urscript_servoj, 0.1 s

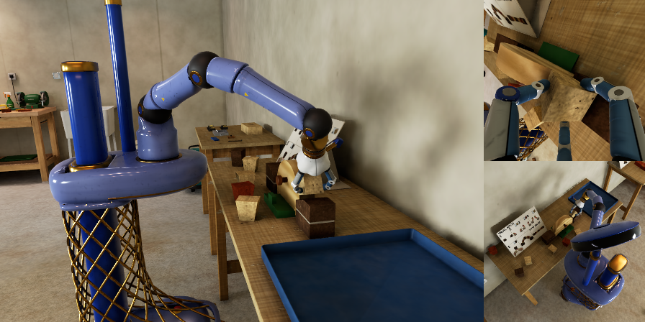R joints 63 64 29 63 9 76 51, 506 -302 136, 20 60 -77, -9 -78 -62, 57, tips 0 -33 146, 32 19 146, -34 20 146. Torso joints 583. Base. Camera 134 -1241 453, 17 96 -24, 98 -18 -3
servoj([1.1057, 1.1135, 0.5112, 1.0964, 0.1507, 1.3277, 0.8879])
rq_move(152)
set_thumb([0.000, -0.033, 0.146])
set_index([0.032, 0.019, 0.146])
set_middle([-0.034, 0.020, 0.146])
set_torso([0.583])
set_base([0.000, 0.000, 0.0000])

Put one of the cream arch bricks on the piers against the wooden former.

servoj([1.1025, 1.1232, 0.5087, 1.0912, 0.1469, 1.3284, 0.8795])
rq_move(178)
set_thumb([-0.001, -0.020, 0.142])
set_index([0.003, 0.009, 0.135])
set_middle([0.000, 0.006, 0.130])
